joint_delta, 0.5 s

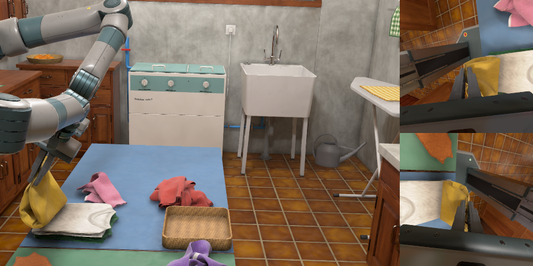R joints 84 38 -100 127 -72 73 -3, 336 -102 964, -49 18 -85, -87 2 50, 7. L joints 107 14 -123 123 -55 56 173, 317 34 981, -50 1 -87, 87 -1 -50, 7. Torso joints 769. Base. Camera 799 -1265 1476, -1 95 -30, 100 2 3

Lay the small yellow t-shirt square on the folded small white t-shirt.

R489493504439523520446498 L477508503434526548439498 B500500500
